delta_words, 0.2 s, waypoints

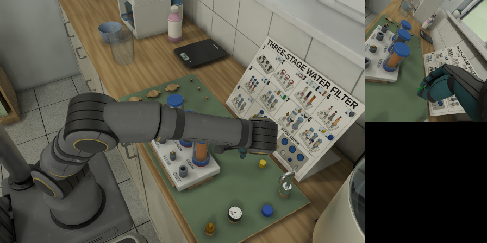R 155 627 484, 2 100 -1, 15 1 99, 6, tips 13 31 104, 18 49 105, 3 48 105. Base. Camera 822, 0 72 69, 100 1 0

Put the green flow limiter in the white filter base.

R left 68 down 3 away 15 ccw 20 tipleft 1 close 6t500507498i499496499m501498499 B500500500
